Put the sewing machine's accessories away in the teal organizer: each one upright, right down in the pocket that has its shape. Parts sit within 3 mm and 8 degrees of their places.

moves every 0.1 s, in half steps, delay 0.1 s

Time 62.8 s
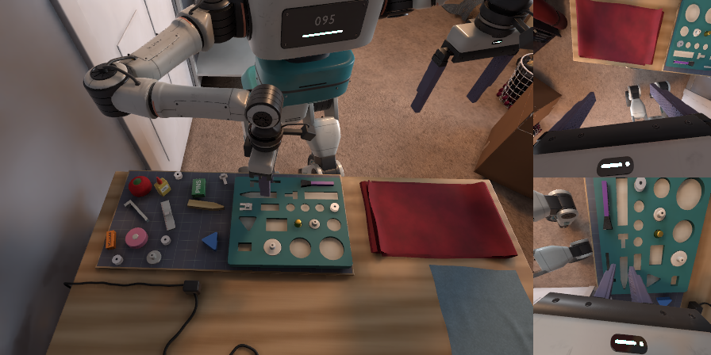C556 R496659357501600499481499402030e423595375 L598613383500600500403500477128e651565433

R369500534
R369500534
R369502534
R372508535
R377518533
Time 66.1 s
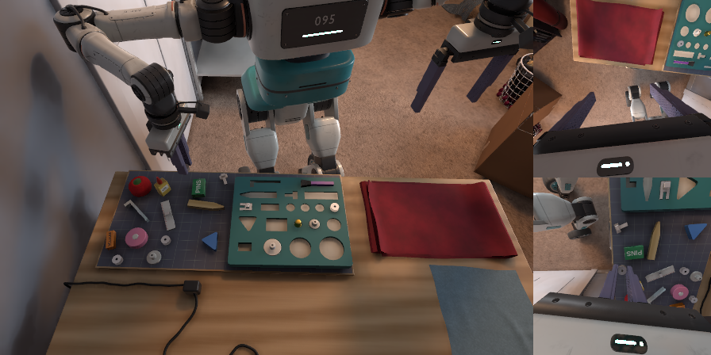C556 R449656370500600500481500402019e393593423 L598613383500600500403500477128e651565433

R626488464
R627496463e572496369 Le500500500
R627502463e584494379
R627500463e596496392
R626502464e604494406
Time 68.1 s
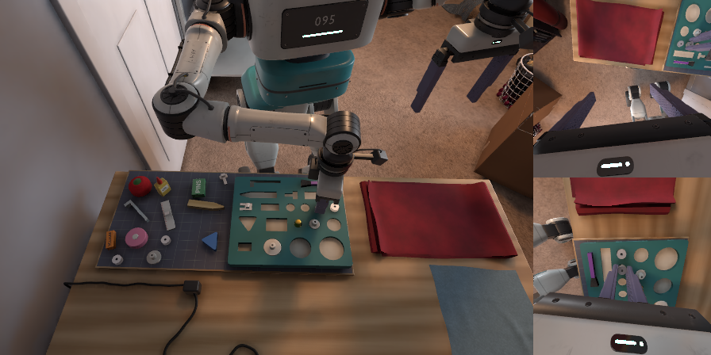C556 R533664345500600500481500402019e460597360 L598613383500600500403500477128e651565433

R500508500
hold
hold
R500502500500500500510
R500502500500500500507
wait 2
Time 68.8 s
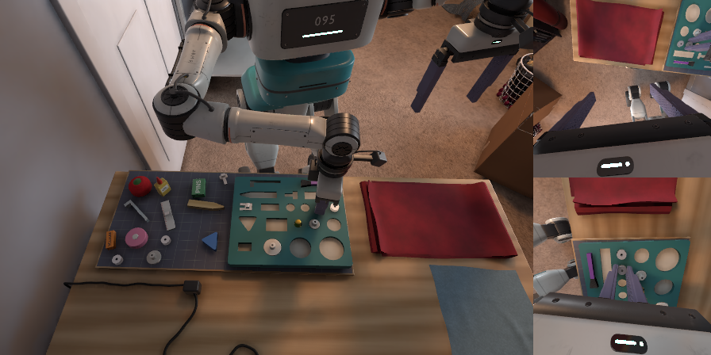C556 R533665345500600500481500402022e460597360 L598613383500600500403500477128e651565433

R500490500
R500474500
R492464501500504500517
R478464505500510500500
R448476510500524500500
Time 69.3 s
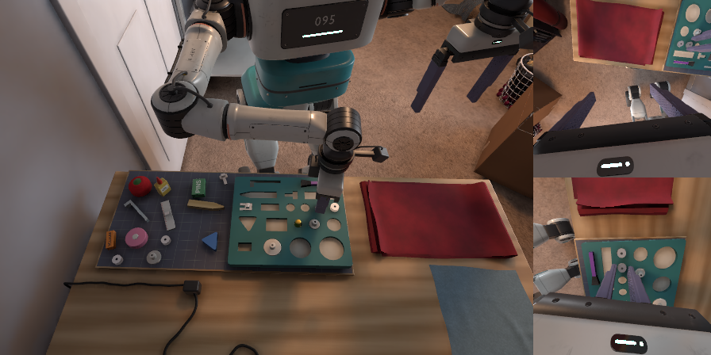C556 R533661345500600500480500402026e459595360 L599613383500600500403500477128e651565433

R411490519500542500500
R381498525500556500500
R369500528502562499500
R365500529503564501500e377496563
R365500529503566501500e383492578
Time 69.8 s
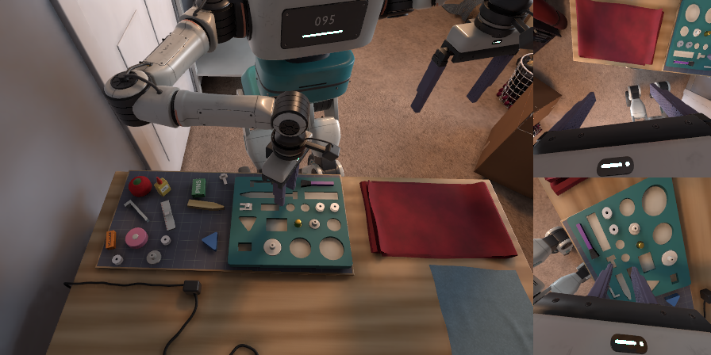C556 R507657351501600499442500418043e434595368 L598613383500600500403500477128e651565433

R364500527501566502500
R362500528501564502500
R367508529501562502500
R372520526503562501500
R396528521503550501500
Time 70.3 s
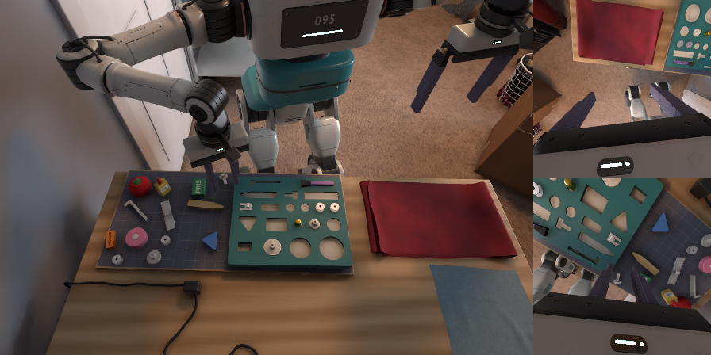C556 R470658359501600499406500467043e404594395 L598613383500600500403500477128e651565433

R434530514501530502500
R468522507501514502500
R488510503501506502500
hold
hold
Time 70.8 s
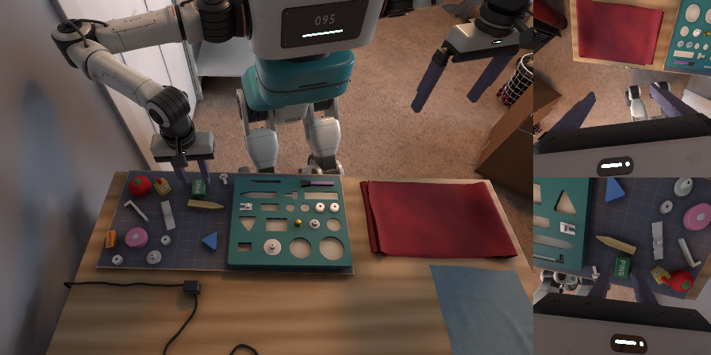C556 R454664362500600500400500494043e396594410 L598613383500600500403500477128e651565433

hold
R500508500
R500518500
R500520500
R502516499
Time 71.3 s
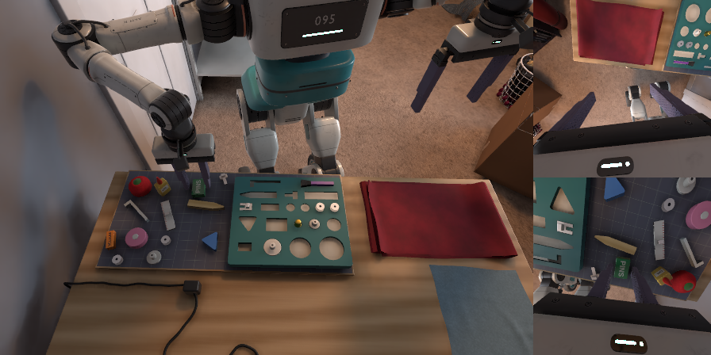C556 R454666362500600500400500493043e396594410 L598613383500600500403500477128e651565433

R502510499
hold
hold
R500500500500498500483
hold
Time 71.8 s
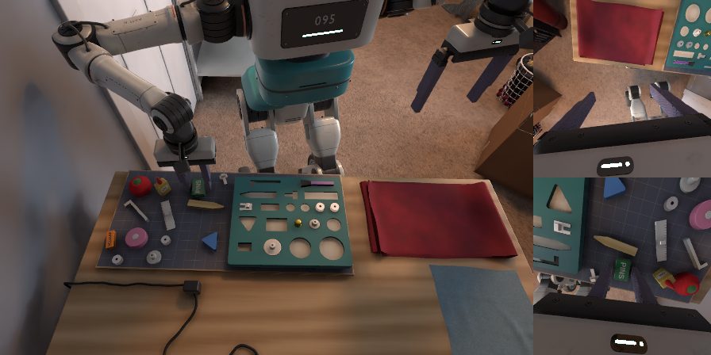C556 R454668362500600500400500493043e396595410 L598613383500600500403500477128e651565433

hold
hold
hold
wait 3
R502478499
R507456495500494500500
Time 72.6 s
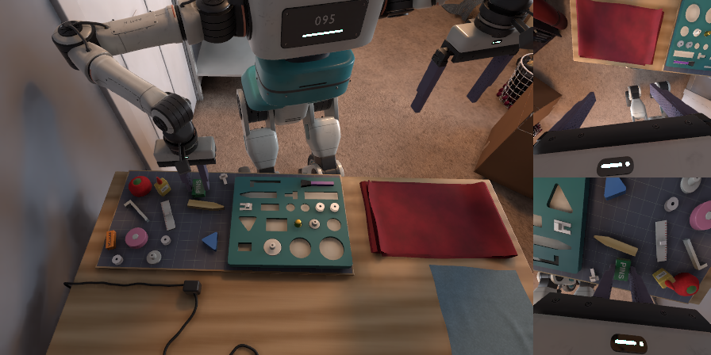C556 R454668362500600501400500493032e396595409 L598613383500600500403500477128e651565433

R530450483500474500500
R558456468500452500500
R584472453500432500500e549496404
R602486443500418500500e566494393
R608496441500412500500e579498396
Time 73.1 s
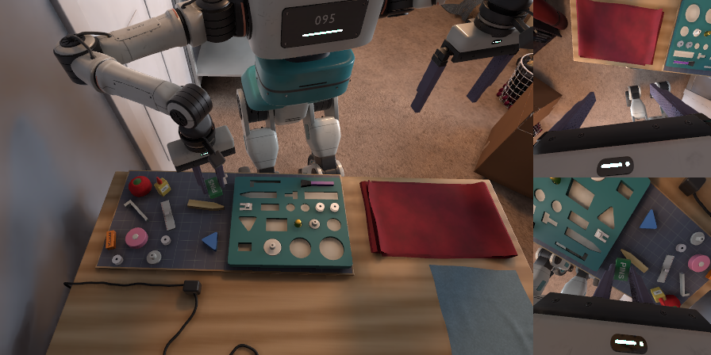C556 R469657354500600501412500452032e403594396 L598613383500600500403500477128e651564433

R608500441499410498500e585502407
R608500441497410499500e590500420
R606500442497412499500e594500429
R592510449499426498500e584502446
R570522460499442498500
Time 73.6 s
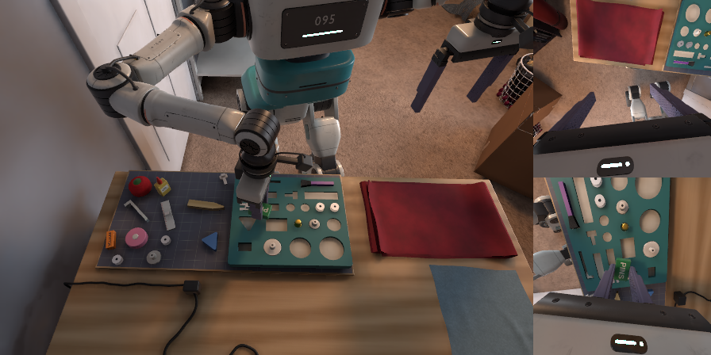C556 R498657338499600501477501403032e428594371 L598613383500600500403500477128e651565433

R540528477497466497500
R514526492497488499500
R501516497499498498500
hold
hold
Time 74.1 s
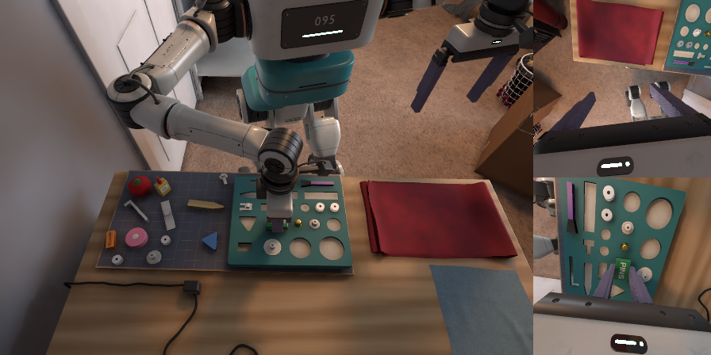C556 R506662334500600500499500400032e438596366 L598613383500600500403500477128e651565433

hold
R500502500
hold
R500506500
R500510500
R500512500
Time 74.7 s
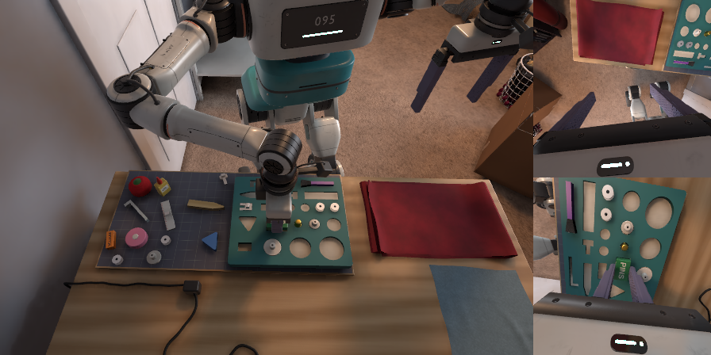C556 R506663334500600500498500400032e438596366 L598613383500600500403500477128e651565433

R500512500
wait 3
R500502500500500500510
R500502500500500500507
hold
hold
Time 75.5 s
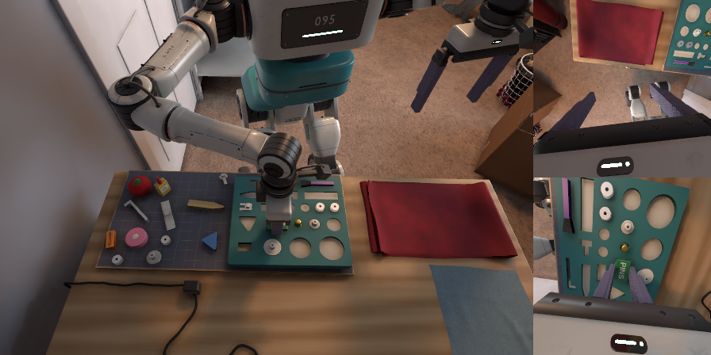C556 R506665334500600500498500400032e438597366 L598613383500600500403500477128e651565433

hold
hold
R500490500
R500474500
R495466504500494500483
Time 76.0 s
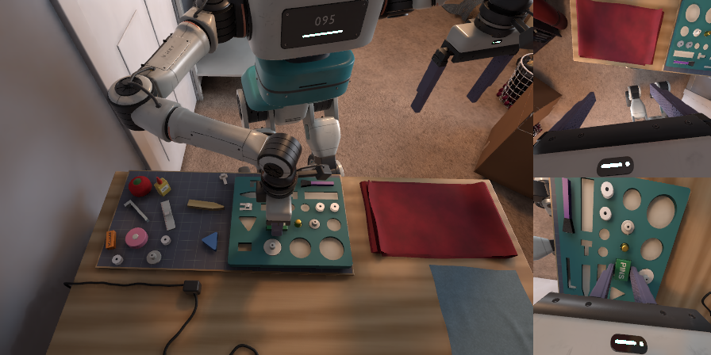C556 R506665334500600500498500400039e438597366 L598613383500600500403500477128e651565433

R491470510500484500500
R477480522500464500500
R459490543500438500500
R445498557500418500500
R440500564501408502500
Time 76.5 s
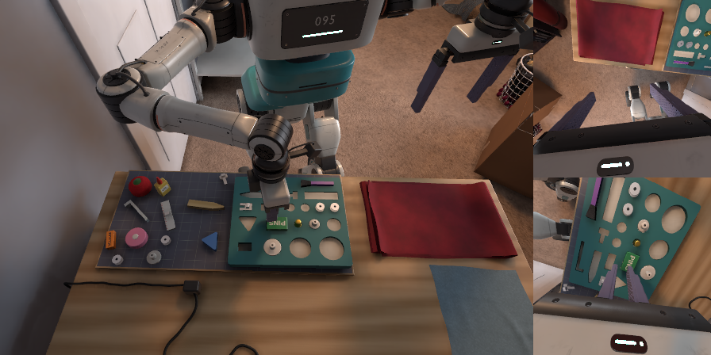C556 R500658339500600500526500404022e431595369 L598614383500600500403500477128e651565433

R440500564501406502500
R440502564501406502500
R438502564503406501500e437492556
R438500564503404501500
R441506563501406502500
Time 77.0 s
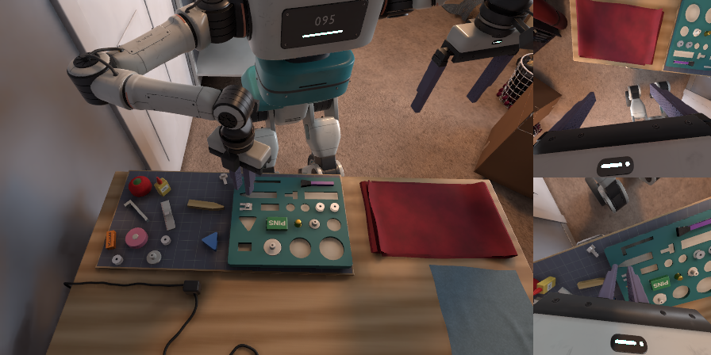C556 R484658357500600499592500460022e413594383 L598613383500600500403500477128e651565433

R443518560501412502500
R453526549503428501500
R470528532503454501500
R486522514501476502500
R495510504
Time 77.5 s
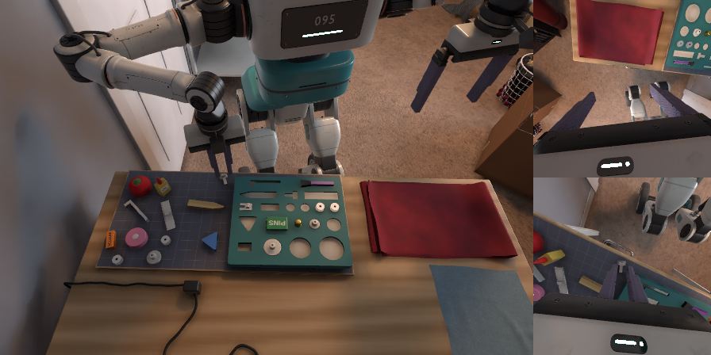C556 R470663371500600500595500530022e401595400 L598613383500600500403500477128e651565433

R498502501500498500500
R500500500
hold
R502504499
R504514498
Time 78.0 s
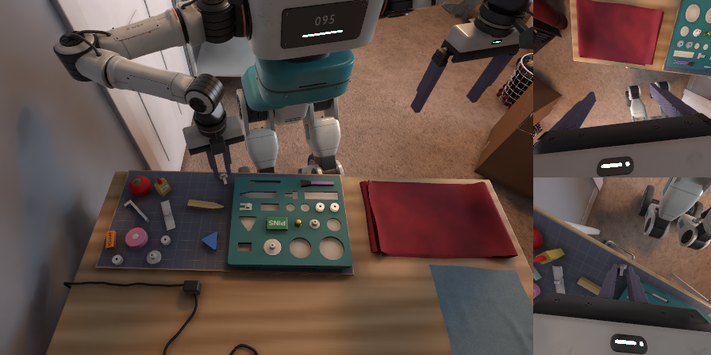C556 R470665372500600500594500534022e400595401 L598613383500600500403500477128e651565433

R504518500
R500518500
R500514500
hold
hold
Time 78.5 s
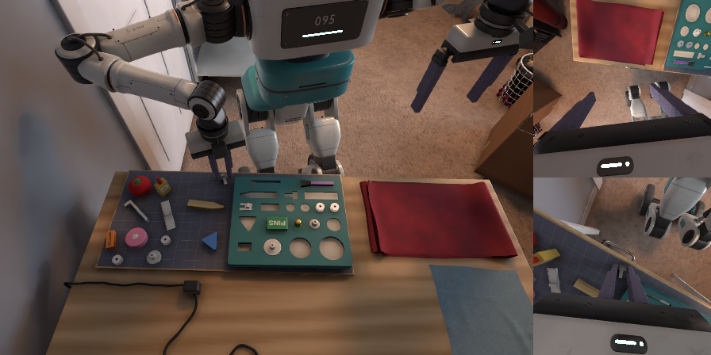C556 R470669372500600500594500534022e401596400 L598613383500600500403500477128e651565433

R500500500500500500485
hold
hold
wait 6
R498500501500500500504
hold
